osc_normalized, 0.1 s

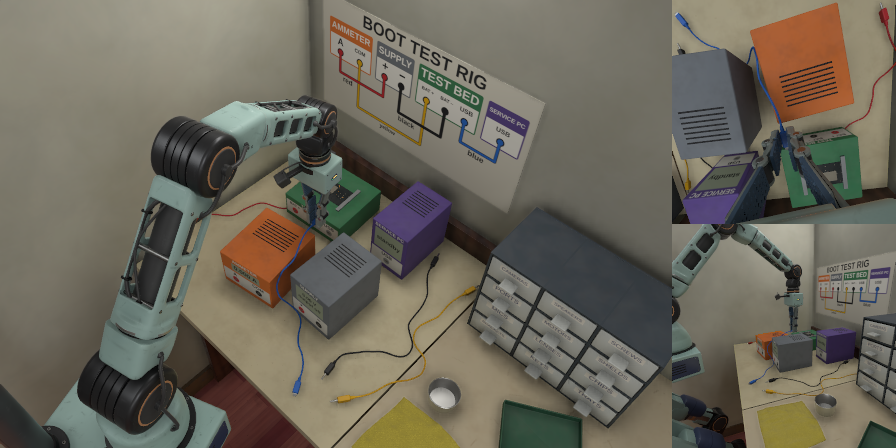R 570 -63 897, -1 0 -100, 24 97 0, 11. Base. Camera -216 -428 1902, 60 24 -76, 38 -92 1

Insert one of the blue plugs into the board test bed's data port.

[0.039, 0.004, -0.014, -0.003, 0.002, -0.032, 1.00, 0.000, 0.000, 0.000]
